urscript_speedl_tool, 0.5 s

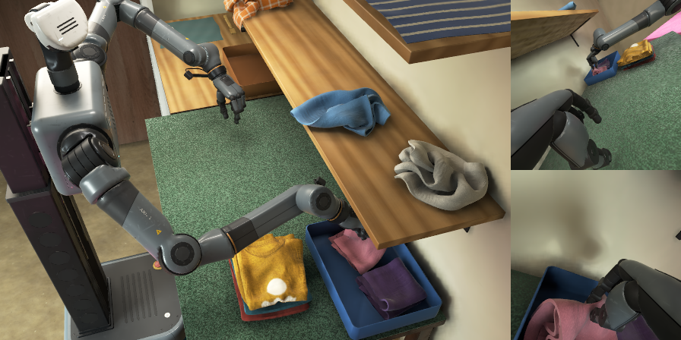R 286 989 810, 27 96 9, 96 -26 -10, 0, tips 9 36 123, 24 52 125, 6 45 64, -14 43 56. L -93 932 1267, 10 97 -21, -73 21 65, 27, tips 17 -17 124, 26 -76 125, 6 -44 75, -13 -40 66. Base. Camera 1070, -1 68 73, 100 2 0

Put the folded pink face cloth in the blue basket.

speedl(in_tool([0.015, 0.036, 0.048, 0.08, -0.03, 0.00]), a=5) # right
rq_move(255) # right
set_thumb([0.000, 0.000, 0.000]) # right
set_index([0.000, 0.000, 0.000]) # right
set_middle([0.000, 0.000, 0.000]) # right
set_ring([0.000, 0.000, 0.000]) # right
speedl(in_tool([0.000, 0.000, 0.000, 0.00, 0.00, 0.00]), a=5) # left
rq_move(184) # left
set_thumb([0.000, 0.000, 0.000]) # left
set_index([0.000, 0.000, 0.000]) # left
set_middle([0.000, 0.000, 0.000]) # left
set_ring([0.000, 0.000, 0.000]) # left
set_base([0.000, 0.000, 0.000])
